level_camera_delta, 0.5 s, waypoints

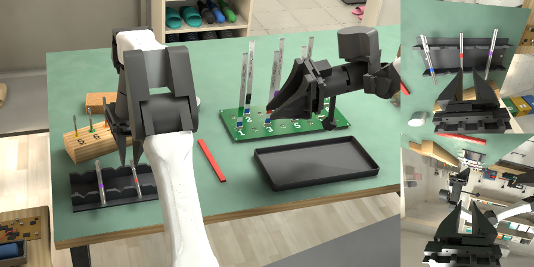R 174 558 819, -96 21 -17, 20 13 -97, 25. L -115 659 767, -16 99 -5, -91 -16 -37, 23. Camera 721, 3 60 80, 100 -5 0

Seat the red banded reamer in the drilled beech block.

R500500500500500500500 L513508487497514480500
